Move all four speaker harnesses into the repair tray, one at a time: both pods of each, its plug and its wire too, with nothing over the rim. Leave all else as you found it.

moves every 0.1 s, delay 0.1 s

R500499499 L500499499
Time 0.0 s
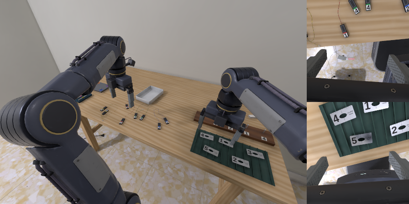C536 R559599331500600500578500438110e568547253 L465586368500600500578500438110e450541292

hold
R500500499
Re501496500 Le500497499
hold
Re501492499 L500500498e500492498
Re501491499 Le500491498
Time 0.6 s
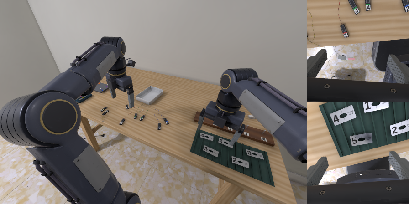C536 R559600331500600500578500438110e568547253 L465587368500600500578500438110e450541292

Re501489499 Le499489499
Re501489500 Le499489499
Re501488500 Le500487499
Re502486500 Le500486499
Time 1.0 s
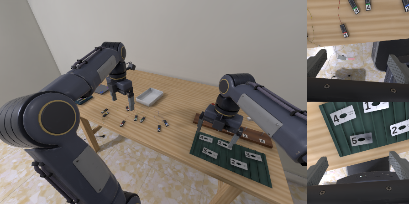C536 R559604331500600500578500438110e568547253 L465591368500600500578500438110e450540291

Re502485500 Le500484499
Re502484501 Le500483500
Re502483501 Le500482500
Re501482502 Le500481500
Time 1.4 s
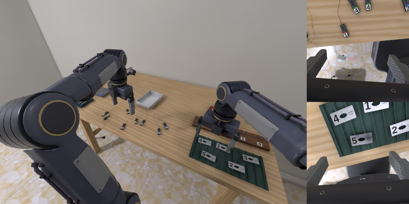C536 R559611331500600500578500438110e569547253 L465597368500600500578500438110e450540291

R500500499e501481502 Le501479501
Re501481503 Le501479501
Re502481503 Le501479502
R500500498e501481504 Le500479503
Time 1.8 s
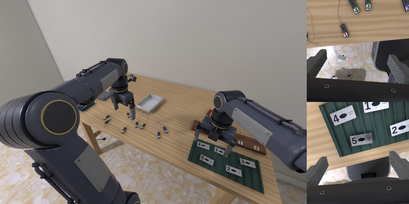C536 R559619331500600500578500438110e569548254 L465606368500600500578500438110e450540291

Re501480504 Le501478503
Re501481505 Le501478504
Re501482505 Le501479504
Re501483506 L501499499e501480505
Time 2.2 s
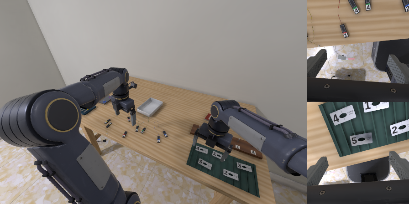C536 R559628331500600500578500438110e570549256 L464615368500600500579500438110e451541292

Re501483506 Le502480505
Re501483507 Le502479506
Re501482507 Le502479507
Re501483507 Le502479507
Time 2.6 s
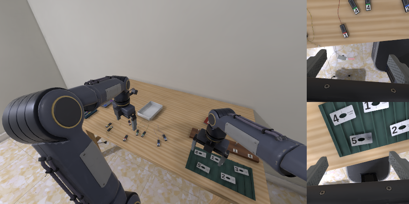C536 R559637331500600500578500438110e570550258 L465623368500600500578500438110e451541294

Re500484508 Le502480508
Re500484508 Le502480508
Re500484508 Le502480509
Re500485509 Le502480509
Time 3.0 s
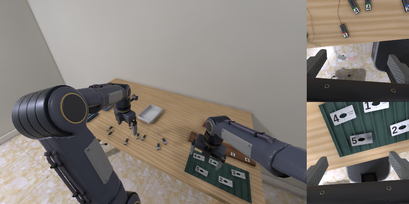C536 R559646330500600500578500438110e570552261 L465632368500600500578500438110e452541298

Re500485509 Le502481510
R500499499e500485509 Le502481511
Re500486509 Le502481511
Re500486509 Le502482511
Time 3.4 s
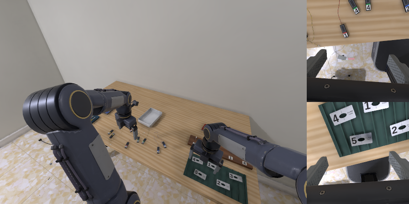C536 R559655330500600500578500438110e570555265 L465641368500600500578500438110e453542302

Re500486509 Le502482512
Re500487509 Le502482512
Re500487510 L500498499e503483512
R501498499e500489508 Le502485511
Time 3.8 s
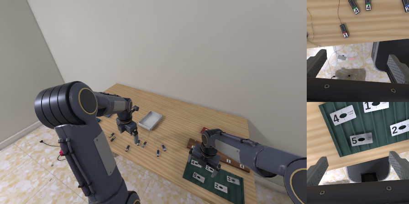C536 R559664330500600500578500438110e570558269 L465650368500600500578500438110e454544306

Re500491507 Le502488509
Re500493506 Le501491508
Re500494505 L500498498e501491507
Re500495505 Le501493506
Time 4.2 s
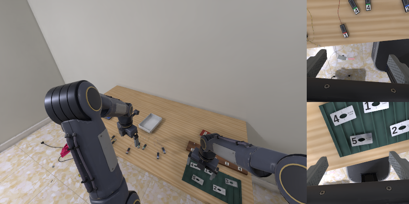C536 R559670331500600500578500438110e570561272 L465657368500600500578500438110e454545310

hold
Re500497503 Le501496505
L500498499
hold
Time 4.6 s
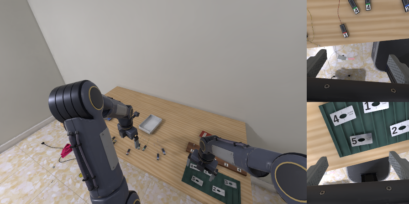C536 R559673330500600500578500438110e570562273 L465660368500600500578500438110e455546312

hold
hold
L503505504500496500460
L506514512500491500460
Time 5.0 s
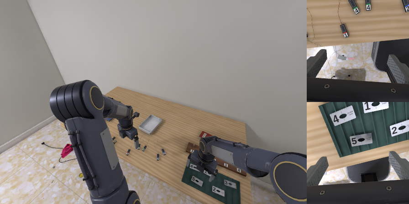C536 R559674330500600500578500438110e570562273 L465660368500600500578500438110e455546313

L511526522500485500460
R500499499 L514534528501480500500
L515540531501476500460
L514542530501474500460
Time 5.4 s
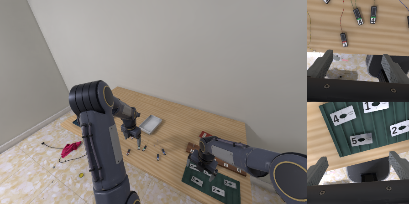C536 R559674330500600500578500438110e570562273 L468670376500600499589500454080e459552325

L511538524501476500463
L508532517501479500500
L505522509501485500500
L502513503501491500500
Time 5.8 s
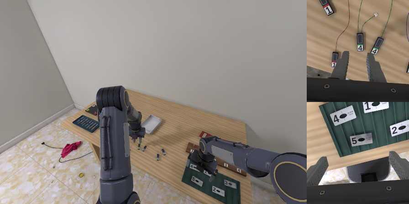C536 R559674330500600500578500438110e570562273 L473686386500600500599500487030e466565339

L501506500
L500502499500499500500
hold
hold
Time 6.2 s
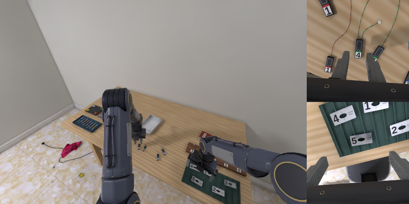C536 R559674330500600500578500438110e570562273 L474690388500600500600500495030e468567342

hold
hold
L500497498
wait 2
L501499498
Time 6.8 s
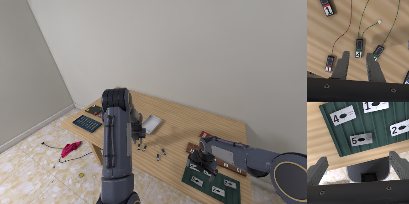C536 R559674330500600500578500438110e570562273 L474690387500600500600500495030e468567342

hold
hold
L500505499
L500512499
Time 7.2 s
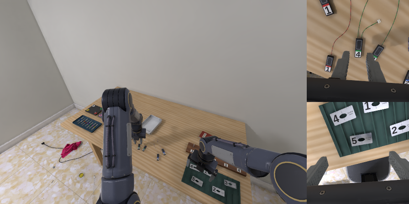C536 R559674330500600500578500438110e570562273 L474690387500600500600500495030e468567342

L501520499
L501521499
L500517499
L500510499
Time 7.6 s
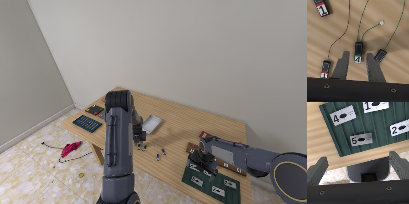C536 R559674330500600500578500438110e570562273 L474697387500600500600500495030e469572346

hold
hold
L500499499
hold
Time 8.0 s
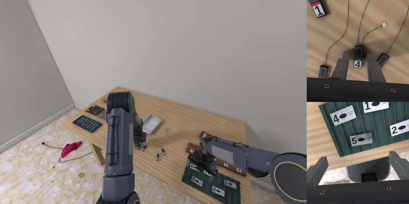C536 R559674330500600500578500438110e570562273 L474700387500600500600500495030e469574347

hold
hold
L500498498500500500481
hold
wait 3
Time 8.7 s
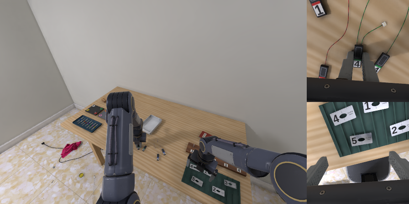C536 R559674330500600500578500438110e570562273 L474700387500600500600500495014e469574347

hold
L500494499
L501484498
L503469495501499500500
L507453491500497500500
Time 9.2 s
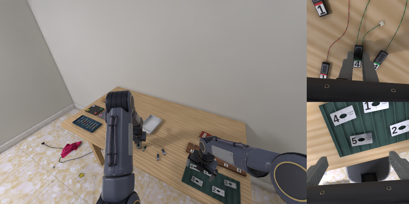C536 R559674330500600500578500438110e570562273 L474696387500600500600500495014e469572345

L510444487500495500500
L512440484500493500500
L513442483500491500500
L514442483499490500500
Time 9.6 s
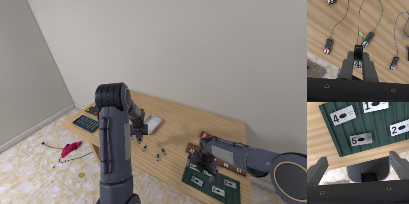C536 R559674330500600500578500438110e570562273 L478673382500600501600500503014e469557333

L513443484499490500500
L512444485499490500500
L509451489500491500500
L506465494500494500500
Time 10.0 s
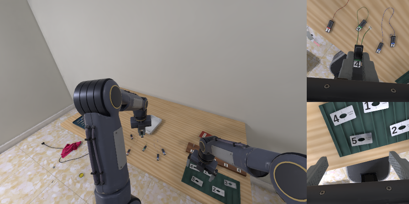C536 R559674330500600500578500438110e570562273 L483651376500600501599500517014e466546317

L503480497
L501492498499499500500
hold
L500499499
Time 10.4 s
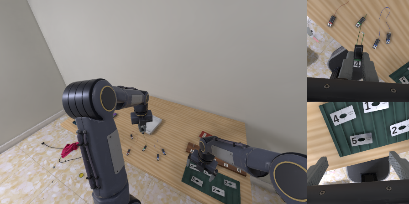C536 R559674330500600500578500438110e570562273 L484644375500600500598500521014e463544311

hold
hold
hold
hold
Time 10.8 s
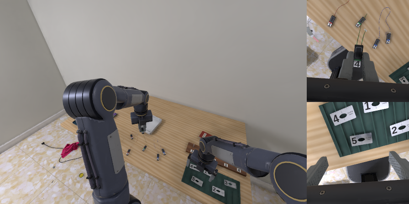C536 R559674330500600500578500438110e570562273 L484644375500600500598500521014e463544312

hold
hold
hold
hold
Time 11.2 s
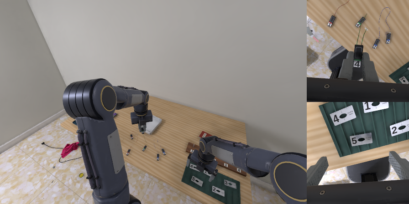C536 R559674330500600500578500438110e570562273 L484644375500600500598500521014e463544312

hold
hold
hold
hold
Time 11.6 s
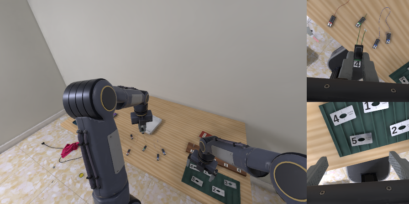C536 R559674330500600500578500438110e570562273 L484644375500600500598500521014e463544312

L500487498501499500500
L501474500502498500500
L504461506502497500500
L506454514503495500500
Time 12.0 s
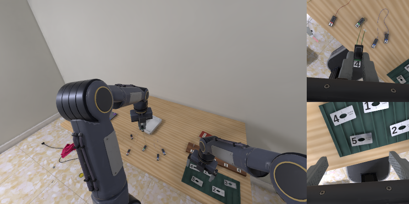C536 R559674330500600500578500438110e570562273 L484637376500600502597499523014e462543309

L509454521504494500500
L510458526506493499500
L513467534507492498500
L515475542508491498500
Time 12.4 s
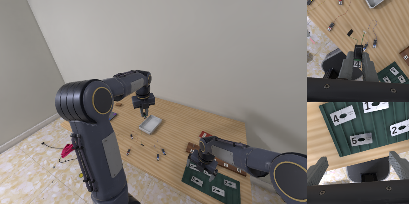C536 R559674330500600500578500438110e570562273 L488619386501600508595496531014e462543308

L518485550509490498500
L520490557509489497500
L521495562509490496500
L521498564509490496500
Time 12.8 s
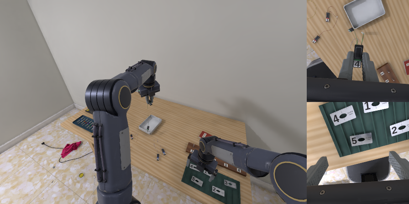C536 R559674330500600500578500438110e570562273 L496613407503598519589489544014e471547319

L520501562509490496500
L518503557509491496500
L515506551509492495500
L512511542509493496500
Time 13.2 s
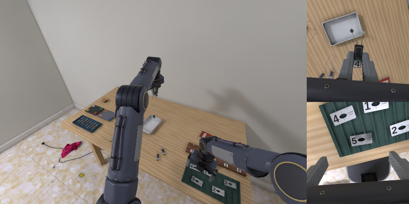C536 R559674330500600500578500438110e570562273 L504614432505595530582479553014e482561336

L509517533508494496500
L506522524507495497500
L502526516504496498500
L500526509
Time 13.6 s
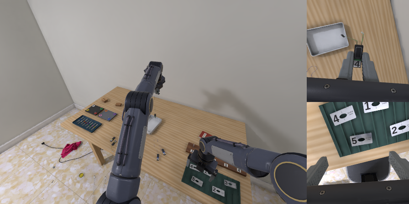C536 R559674330500600500578500438110e570562273 L507622445506592540576470557014e486572344

L495522498499499500500
L489517485497499500500
L479511468496499501500
L472509455495500502500
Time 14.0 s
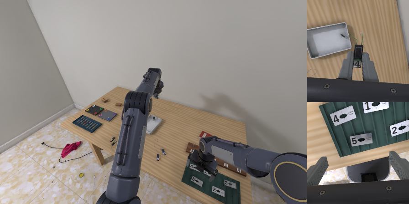C536 R559674330500600500578500438110e570562273 L504631443506592538575471560014e486572345

L467510449494500503500
L467514449493500503500
L470519452493500502500
L470522455494500502500
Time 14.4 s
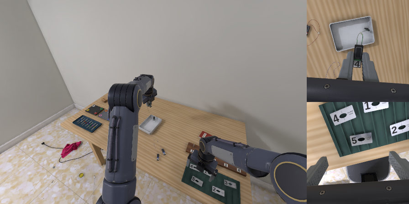C536 R559674330500600500578500438110e570562273 L491636424503595531576478561014e478558333

L472525457494499502500
L474526460493499502500
L477526464493500501500
L480525469493500501500
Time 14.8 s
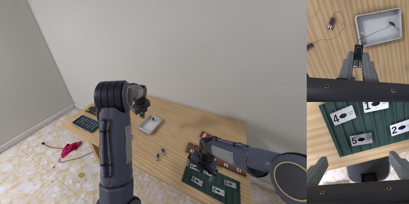C536 R559674330500600500578500438110e570562273 L480647408500597522576485564014e472552327

L484521475494500501500
L490516483494500501500
L499512496494500500500
L508509510494500499500
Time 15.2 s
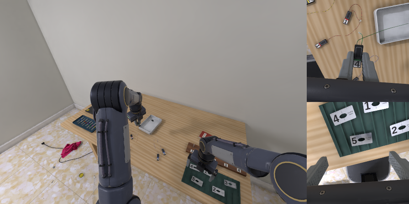C536 R559674330500600500578500438110e570562273 L474656399499599514576492565014e469552326

L518505527495500499500
L526503539497500500500
L533502547500500500500
L537504553502500499500
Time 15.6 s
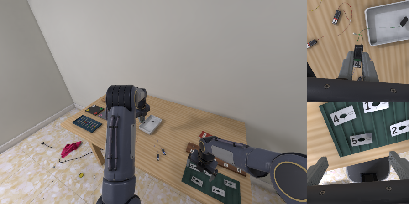C536 R559674330500600500578500438110e570562273 L482658412500600507576496565014e474561336

L539514556504500499500
L538527556506500499500
L533539548507500499500
L525546536506500499500
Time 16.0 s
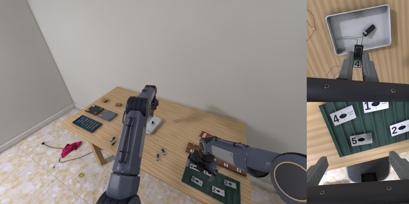C536 R559674330500600500578500438110e570562273 L497666434501599512576492565014e484582351

L510547513503500499500
L496546493500500500500
L486539480497500500500
L485535476494500501500
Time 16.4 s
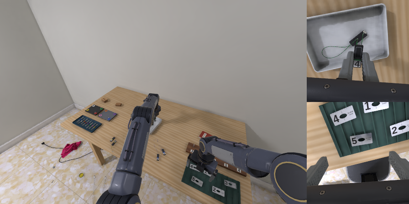C536 R559674330500600500578500438110e570562273 L500685438501599514576490564014e488600357

L488527481494500501500
L493521487494500501500
L497513492495500501500
L497509494496500501500
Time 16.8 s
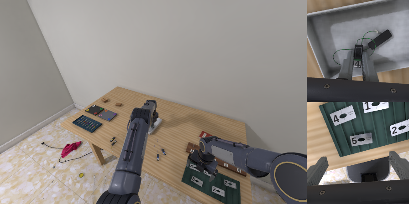C536 R559674330500600500578500438110e570562273 L496696432500600505576496565014e486603358

L498504497498500500500
L499501498
hold
hold
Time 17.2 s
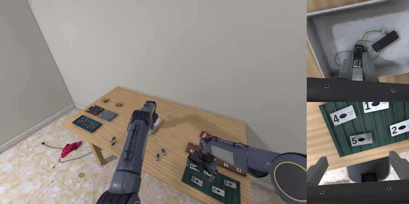C536 R559674330500600500578500438110e570562273 L495699431500600502576499565014e486607359

hold
hold
hold
hold
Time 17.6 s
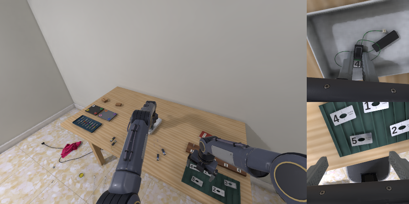C536 R559674330500600500578500438110e570562273 L495699431500600502576498565014e486607359

hold
hold
hold
L500498499500500500510
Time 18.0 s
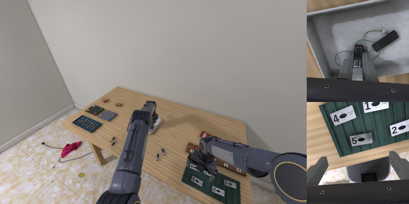C536 R559674330500600500578500438110e570562273 L495698431500600502576498565014e486607359

hold
L500499498
hold
hold
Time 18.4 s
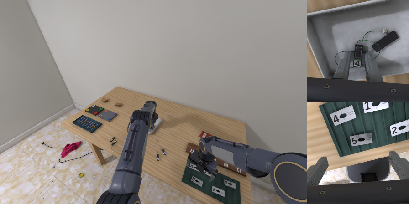C536 R559674330500600500578500438110e570562273 L495699431500600502576499565024e486607359

hold
L500487498500500500506
L498473497
L488456492500503500500
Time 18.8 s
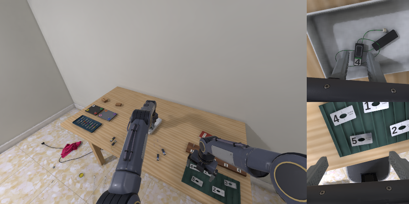C536 R559674330500600500578500438110e570562273 L495696431500600502576498565030e486606358

L475451484500506500500
L459460476500510500500
L448480468499512501500
L442499465499514501500
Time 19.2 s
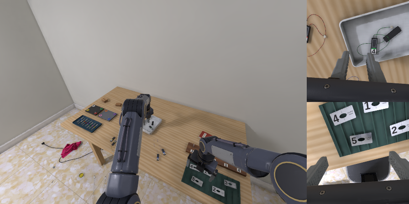C536 R559674330500600500578500438110e570562273 L483680424500600502582498557030e480587354

L442509465499515501500
L451519470499515500500
L464522478499513500500
L479520487499509500500
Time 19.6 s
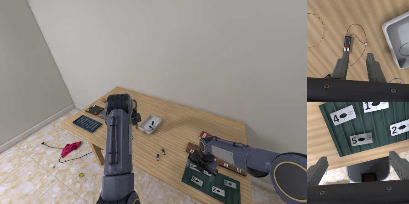C536 R559674330500600500578500438110e570562273 L462685412500600501592499539030e467578349

L491515494
L498508497500502500500
hold
hold
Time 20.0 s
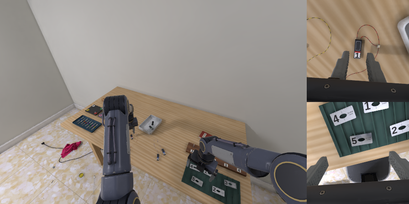C536 R559674330500600500578500438110e570562273 L458690410500600500594500533030e463580350

hold
L500505498
L500512498
L500519498500499501500
L501520499
